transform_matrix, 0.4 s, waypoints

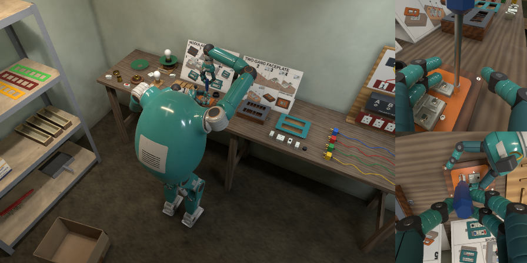R 442 33 1046, 1 1 -100, 6 100 1, 12, tips 0 -14 146, 12 18 146, -12 12 146. L 440 28 892, 40 -85 -34, -91 -42 -1, 50, tips 0 35 145, 12 -33 147, -12 -33 147. Base. Camera -872 -680 2171, 58 35 -73, 51 -86 0
right matrix: -0.998 0.058 0.008 0.442 0.058 0.998 0.011 0.033 -0.008 0.012 -1.000 1.046; gripper: 0.012; thumb: 0.000 -0.014 0.146; index: 0.012 0.018 0.146; middle: -0.012 0.012 0.146
left matrix: 0.130 -0.907 0.401 0.440 -0.311 -0.421 -0.852 0.028 0.941 -0.014 -0.337 0.892; gripper: 0.050; thumb: 0.000 0.035 0.145; index: 0.012 -0.033 0.147; middle: -0.012 -0.033 0.147
base: 0.000 0.000 0.000

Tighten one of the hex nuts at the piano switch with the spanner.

right matrix: -0.658 -0.753 -0.001 0.444 -0.753 0.658 -0.001 0.038 0.001 0.001 -1.000 1.046; gripper: 0.001; thumb: 0.000 -0.002 0.141; index: 0.012 0.006 0.142; middle: -0.012 0.007 0.144
left matrix: 0.125 -0.909 0.397 0.440 -0.310 -0.416 -0.855 0.028 0.942 -0.016 -0.334 0.893
